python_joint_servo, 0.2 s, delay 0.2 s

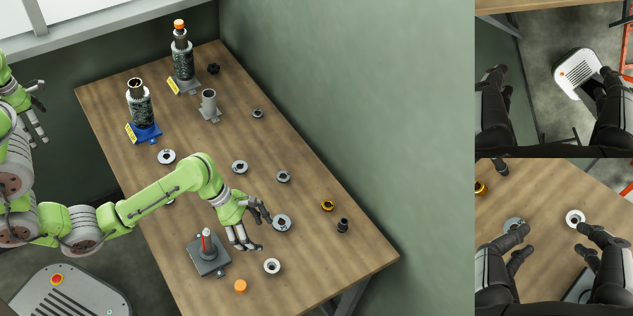R joints 39 -13 38 88 124 99 -83, 389 -585 854, 10 -63 -77, -99 -16 0, 66, tips 19 -41 147, 18 41 147, -18 41 147, -18 -41 147. L joints -1 -56 85 89 72 -146 115, 362 140 899, 8 -21 -97, -64 -76 11, 126, tips 18 74 147, 18 -74 147, -18 -74 147, -18 74 147. Torso joints 672. Camera -156 -838 1934, 54 31 -79, 50 -87 0
right.servo_j([0.679, -0.219, 0.672, 1.532, 2.163, 1.736, -1.443])
right.gripper.move(0.066)
right.move_thumb(0.019, -0.041, 0.147)
right.move_index(0.018, 0.041, 0.147)
right.move_middle(-0.018, 0.041, 0.147)
right.move_ring(-0.018, -0.041, 0.147)
left.servo_j([-0.019, -0.982, 1.484, 1.551, 1.250, -2.554, 2.016])
left.gripper.move(0.126)
left.move_thumb(0.018, 0.074, 0.147)
left.move_index(0.018, -0.074, 0.147)
left.move_middle(-0.018, -0.074, 0.147)
left.move_ring(-0.018, 0.074, 0.147)
torso.move(0.672)

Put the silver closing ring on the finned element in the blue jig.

right.servo_j([0.665, -0.159, 0.650, 1.467, 2.038, 1.770, -1.312])
right.move_ring(-0.018, -0.040, 0.147)
